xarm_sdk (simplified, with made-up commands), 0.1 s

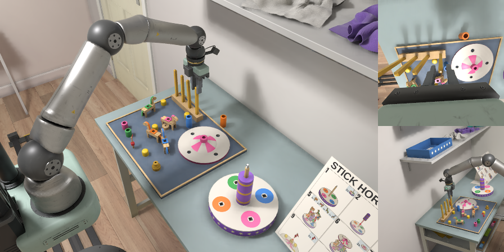R 662 140 948, 0 0 -100, -1 -100 0, 26. Camera 55 -749 1708, 40 63 -67, 83 -56 -3
arm.set_servo_cartesian([661.8, 140.5, 948.0, 179.9, -0.1, -0.3])
arm.set_gripper_position(202)

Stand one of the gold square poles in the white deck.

arm.set_servo_cartesian([661.7, 140.5, 926.9, 179.9, -0.1, -0.3])
